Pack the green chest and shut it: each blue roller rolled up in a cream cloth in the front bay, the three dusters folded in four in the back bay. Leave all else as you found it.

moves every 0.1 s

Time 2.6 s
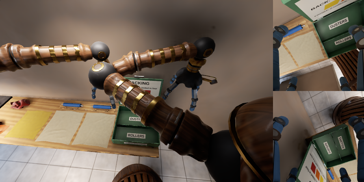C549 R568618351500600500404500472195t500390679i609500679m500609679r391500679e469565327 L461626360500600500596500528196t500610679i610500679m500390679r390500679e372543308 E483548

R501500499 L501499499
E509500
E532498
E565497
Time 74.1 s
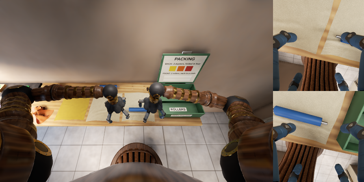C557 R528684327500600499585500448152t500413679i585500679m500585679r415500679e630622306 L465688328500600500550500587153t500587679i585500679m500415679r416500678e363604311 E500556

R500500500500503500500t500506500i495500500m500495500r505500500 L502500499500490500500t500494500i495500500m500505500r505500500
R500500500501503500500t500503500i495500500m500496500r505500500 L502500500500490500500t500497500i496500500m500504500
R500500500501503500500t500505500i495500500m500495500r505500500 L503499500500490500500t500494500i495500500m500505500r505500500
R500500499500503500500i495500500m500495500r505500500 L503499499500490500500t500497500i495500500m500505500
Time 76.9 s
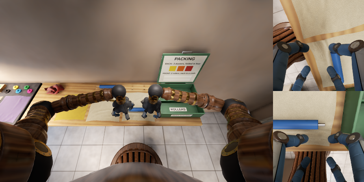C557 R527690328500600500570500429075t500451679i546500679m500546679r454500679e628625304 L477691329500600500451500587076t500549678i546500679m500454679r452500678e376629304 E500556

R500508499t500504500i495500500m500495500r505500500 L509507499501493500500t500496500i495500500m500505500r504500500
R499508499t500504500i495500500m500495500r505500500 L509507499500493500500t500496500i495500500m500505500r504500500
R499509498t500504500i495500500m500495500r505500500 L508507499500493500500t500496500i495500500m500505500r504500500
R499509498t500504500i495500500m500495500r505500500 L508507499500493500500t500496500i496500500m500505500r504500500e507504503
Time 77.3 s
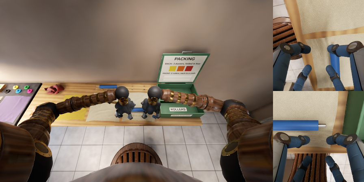C557 R527694328500600500570500429065t500457678i541500679m500541679r459500679e628626303 L481694329500600500442500581065t500544678i541500679m500459679r457500678e380633304 E500556

R499508499t500504500i495500500m500495500r505500500 L508507499500493500500t500494500i495500500m500505500r504500500e506500506
R499507500t500504500i495500500m500496500r505500500 L507506499500493500500t500496500i495500500m500505500r504500500
R500507499t500504500i495500500m500495500r505500500 L506505499501493500500t500496500i495500500m500505500r504500500
R500505498t500504500i496500500m500496500r504500500 L505504499501493500500t500496500i496500500m500504500r504500500
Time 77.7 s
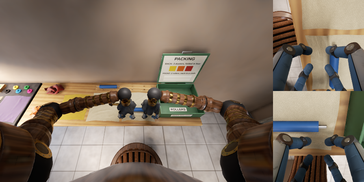C557 R527697328500600500570500429054t500462678i535500679m500535679r465500679e627627303 L484697329500600500433500574054t500539678i535500679m500465679r461500678e383634305 E500556

R499503499t500504500i497500500r503500500 L504503499500494500500t500496500i497500500m500503500r504500500
R499502499t500504500 L502502499t500496500r504500500
Rt500499500 L500500499500499500500t500499500r502500500
Rt500504498i492500497m500492497r508500497 Lt500495498i491500496m500509496r508500497
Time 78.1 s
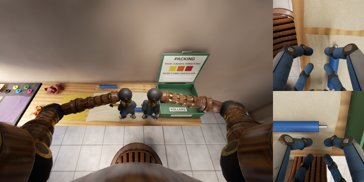C557 R527698328500600500570500429049t500464678i533500679m500533679r467500679e627628303 L485698329500600500430500571048t500535678i533500679m500467679r465500678e384636304 E500556

Rt500502500i499500500m500499500r501500500 Lt500499500i499500500m500501500r501500500
R500500499t500503500i497500499m500497499r503500499 L500501499t500498500i498500499m500502499r503500499
R500505498t500499501i505500501m500504501r495500501 L499506498t500502502i505500502m500495502r498500502
R500511497t500498501i505500501m500505501r495500501e499506495 L499511498t500502501i505500501m500495501r497500501
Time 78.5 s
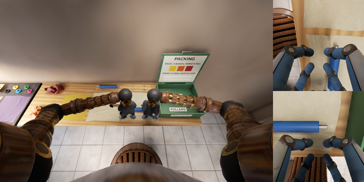C557 R527700328500600500570500429045t500467678i531500678m500531678r469500678e627628302 L484700328500600500430500571045t500533679i531500678m500469678r468500678e384636304 E500556

R500515496 L499515497
R501517496t500498500i503500500r497500500 L499516496t500502500i504500501m500496501r497500501
R501515497i502500500m500502500r498500500 L499515497i502500500r498500500
R500513497t500499500 L499513498
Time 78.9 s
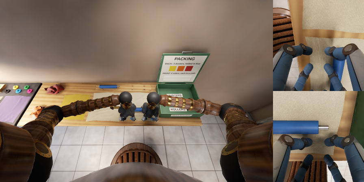C557 R527707327500600500570500429051t500465679i535500679m500535679r465500679e627630300 L484707328500600500430500571052t500536679i535500679m500465679r465500679e384637302 E500556

R500509498 L499510499
R500507499 L500507499
R500505499 L500506499
R500504499 L500505499
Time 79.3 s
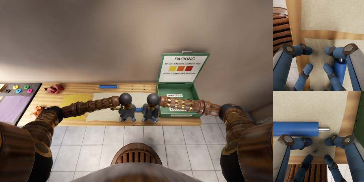C557 R527710327500600500570500429052t500464679i535500679m500536679r465500679e627631300 L484710327500600500430500572052t500536679i536500679m500464679r466499678e384638301 E500556

R499503499 L500505499r498501501
R499502499 L500504500
R500501499 Lr498501501
hold
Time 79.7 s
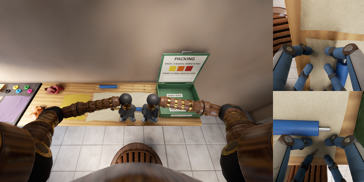C557 R527711327500600500570500429052t500464679i535500679m500536679r465500679e627631300 L484711328500600500430500571052t500535679i535500679m500464679r465500679e384638301 E500556

hold
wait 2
R500500500t500502499i497500499m500498499r503500499 Lt500498499i498500499m500503499r502500499
Rt500507498i491500497m500491497r509500497 Lt500494498i492500497m500509497r508500497
Rt500511496i485500494m500485494r515500494 Lt500491497i487500495m500514495r513500495
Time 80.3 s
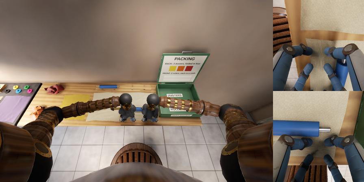C557 R527711327500600500570500429047t500467678i533500678m500533678r467500678e627631300 L484711328500600500430500571047t500533678i533500678m500467678r467500678e384638301 E500556

Rt500511495i485500493m500484493r515500493 Lt500491496i487500494m500514494r513500494
Rt500509496i486500494m500486494r514500494 Lt500490496i486500494m500514493r514500494
Rt500492504i511500505m500510505r489500505 L500499500t500506503i509500505m500490504r491500505
R500499500t500491504i511500506m500511506r489500506 Lt500508504i511500506m500490506r489500506
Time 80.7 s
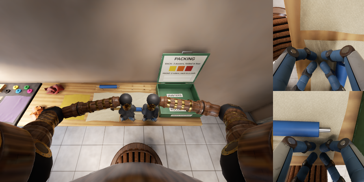C557 R527711327500600500570500429023t500476674i519500672m500519672r481500672e627631299 L484711328500600500430500571024t500524675i520500673m500481672r480500673e384638301 E500556

R500500501t500492504i513500506m500513506r487500506 Lt500508504m500488506r488500506
Rt500499501i503500502m500503502r497500502 L500499500t500501501i501500501m500498501r499500501
R499499500t500506498i492500497m500493497r508500497 L499500501t500495498i491500497m500507497r509500497
R500499501t500502501i499500501m500499501r501500501 Lt500488495i481500492m500517492r518500492
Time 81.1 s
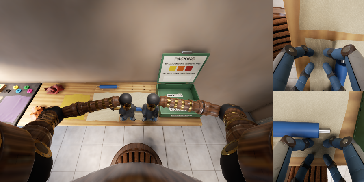C557 R527711327500600500570500429039t500470678i529500678m500529678r471500678e627631300 L484711328500600500430500571038t500529678i528500677m500472677r472500678e384638301 E500556

R500500501t500505498i492500497m500492497r508500497 L500500501t500482491i474500486m500525486r526500486
Rt500511495i484500492m500484492r516500492 Lm500520489
R500499500t500500502i502500502m500501502r498500502 L500499500t500492496i489500494m500511494r511500494
R500499500t500497502i504500502m500504502r496500502 L500500500t500514508i517499510m500483510r483499510
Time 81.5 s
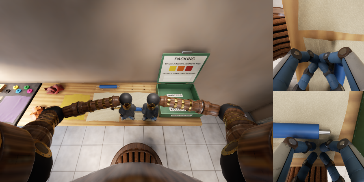C557 R527711328500600500570500429019t500479675i517500673m500517673r483500673e627631300 L484711329500600500430500571006t500515671i510501668m500489668r491501668e384638301 E500556

R500500500t500501500i498500500m500498500r502500500 L500500501t500509506i510499507m500490507r490499507
R499500500t500499501i504500502m500504502r496500502 Lt500510507i515499509m500486509r485499509
Lt500501500i501499501m500499501r499500501
Lt500496498i494500497m500506497r506500497
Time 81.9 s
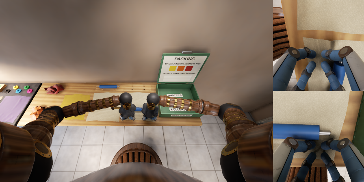C557 R527711328500600500570500429029t500475678i524500677m500524677r476500677e626631300 L484711329500600500430500571029t500524678i523500677m500476678r477500678e384638301 E500556

Rt500500501i501500502m500501502r499500502 L499500499i491500496m500508496r509500496
Rt500502499i496500498m500496498r504500498 Lt500494498i490500496m500509496r510500496
R500500500t500507497i488500495m500488495r512500495 L500499500t500494498i491500496m500509496r509500496
Rt500510495i485500492m500485492r515500492 Lt500505504i511500505m500491505r489500505
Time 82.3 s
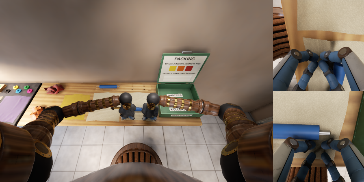C557 R527711329500600500570500429025t500477677i522500677m500522677r478500677e626631300 L484711329500600500430500571012t500518675i512500673m500486673r488500673e384638301 E500556

Rt500497501i504500502m500504502r496500502
Rt500494503r491500504 Li511500506m500490506r489500506
R500499499t500496502i506500503m500506503r494500503 Lt500502501m500496502r496500502
R500499500t500499501i502500502m500502502r498500502 L499500500t500500501i499500501m500500501r500500501
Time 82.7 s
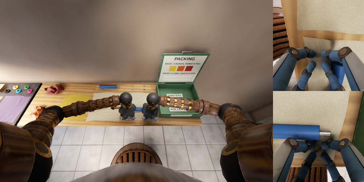C557 R527711329500600500570500429027t500476678i523500678m500523678r477500677e626631300 L484711330500600500430500571027t500523678i523500679m500477678r477500678e384638302 E500556

Rt500502499i497500499m500497499r503500499 Lt500496498i494500497m500506497r505500497
Rt500508496i488500494m500488494r512500494 Lt500491496i488500494m500513494r513500494
Rt500500501i500500501m500500501r500500501 Lt500490495i486500492m500515492r515500492
Rt500501500i497500499m500497499r503500499 L500500499t500503502i505500503m500495503r496500503
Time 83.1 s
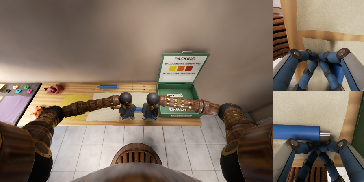C557 R527711329500600500570500429015t500481676i516500675m500516675r484500675e626631300 L484711330500600500430500571009t500515675i513500674m500487674r487500674e384638301 E500556

Rt500506497i491500495m500491495r509500495
Rt500498501i504500502m500504502r496500502
Rt500496503i507500504r493500504 Lt500504502
Lr497500501
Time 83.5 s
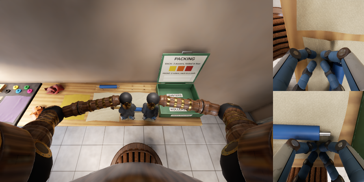C557 R527711329500600500570500429020t500479677i518500677m500518677r482500677e626631300 L484711330500600500430500571022t500521678i521500678m500479678r480500678e384638302 E500556

Lt500503501i503500501m500497501r496500501
hold
R500499499t500497500i503500500m500503500r497500500 L500499499t500505501i505499501m499494501r494500501
R500494499t500496500e500501499 L500494499t500505501i505499501
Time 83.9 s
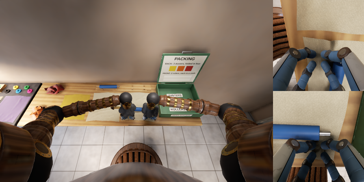C557 R527711329500600500570500429026t500477679i523500679m500523678r477500679e626631300 L484711330500600500430500571027t500523679i523500679m500477679r477500678e384638302 E500556

R500488499i503500500 L500488499t500505501i504500501m500495501r494499501
R500483499t500497500i503500500m500503500r497500500 L500483499t500502500i502500500m500498500r497500500
R500481499t500497500i504500500m500504500r496500500 L500480498t500502500i502500500m500498500
R500482499t500497500 L500482498i502500500
